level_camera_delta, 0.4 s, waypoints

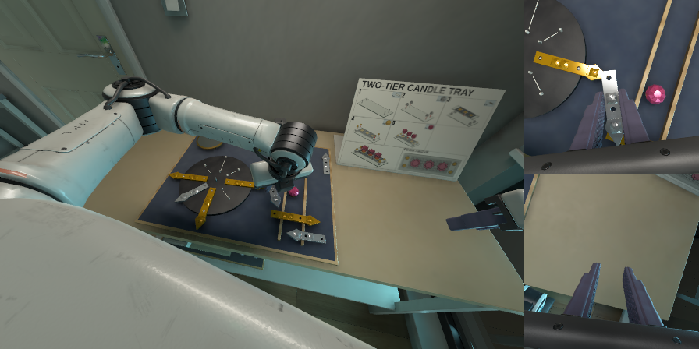R 412 331 146, 16 95 27, 99 -16 -3, 35. L 30 428 305, -8 93 36, 97 -1 26, 21. Base. Head 23 50. Camera 508, 0 77 64, 100 0 0

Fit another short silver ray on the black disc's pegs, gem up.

R500500500500500500500 L397503509500470501487 B500500500
